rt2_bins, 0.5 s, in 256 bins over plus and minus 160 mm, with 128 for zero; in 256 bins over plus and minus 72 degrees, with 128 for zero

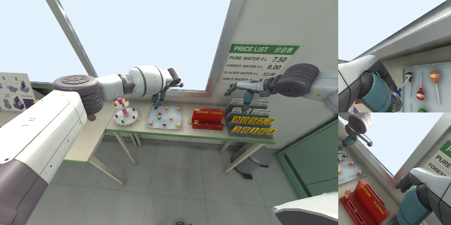R 569 -438 264, 10 1 -100, 98 15 10, 119, tips 21 -14 152, 30 130 154, 6 130 155. L 789 -12 107, -36 32 -88, -86 -48 17, 9, tips 21 -37 153, 23 -78 154, 9 -55 79. Base. Camera 174 -12 678, 67 -10 -74, -15 -99 0

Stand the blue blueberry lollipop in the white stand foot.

0 128 128 128 128 128 128 0 128 128 128 128 128 128 128 128 128 146 207 142 164 172 100 255 128 127 127 129 130 127 128 128 128 128 128 128
